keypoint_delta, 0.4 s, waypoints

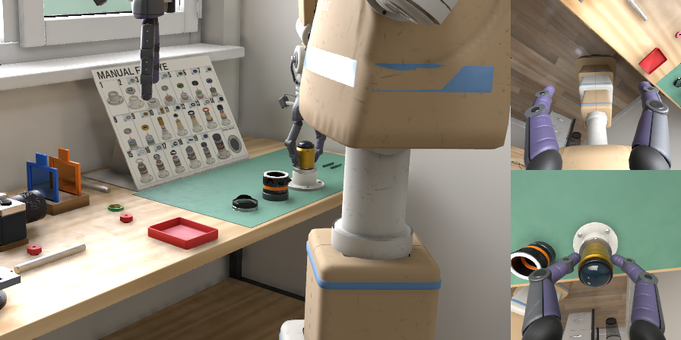R 133 478 1862, 0 100 1, 73 0 69, 46, tips 0 -32 146, 0 31 146. L -150 195 1186, 0 100 0, -5 0 100, 126, tips 0 75 146, 0 -74 147. Base. Camera 546, 1 26 96, 100 -3 0

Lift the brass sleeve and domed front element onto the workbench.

R499498500481500556523500441t500499500i500501500 L500500500
